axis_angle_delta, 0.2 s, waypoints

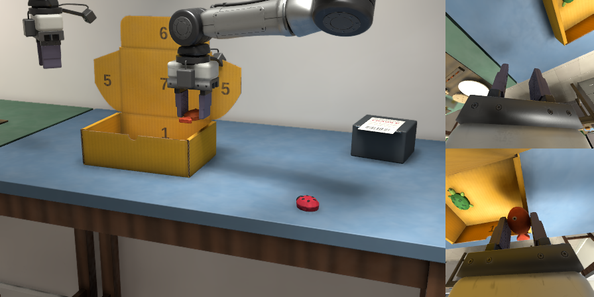R 385 -87 124, 0 0 -100, -1 -100 0, 38. L 377 255 210, 0 0 -100, -69 -72 0, 40. Base. Camera -712 -551 413, 90 33 -30, 34 -94 0

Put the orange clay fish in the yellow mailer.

right position: 1.5 4.1 -1.2; rotation: 0.36 0.27 0.89 1.2; gripper: 3.6
left position: 0.0 0.0 0.0
base: 0.0 0.0 0.0
